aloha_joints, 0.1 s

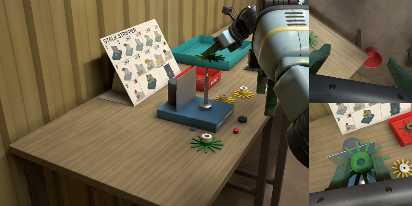R joints 10 123 32 122 69 -73 -91, 541 -413 252, 64 -41 -65, -53 -85 1, 39. L joints 138 18 -67 97 -70 115 -93, 428 57 287, 0 0 -100, 0 100 0, 110. Torso joints 342. Base. Camera 586 820 629, 11 -90 -42, -99 -12 -2
[2.402, 0.313, -1.164, 1.689, -1.214, 2.010, -1.629, 1.00, 0.181, 2.155, 0.553, 2.122, 1.205, -1.277, -1.594, 0.35, 0.342, 0.000, 0.000, 0.000]

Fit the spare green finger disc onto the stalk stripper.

[2.401, 0.313, -1.164, 1.690, -1.215, 2.008, -1.628, 1.00, 0.123, 2.179, 0.588, 2.139, 1.184, -1.244, -1.560, 0.26, 0.342, 0.000, 0.000, 0.000]
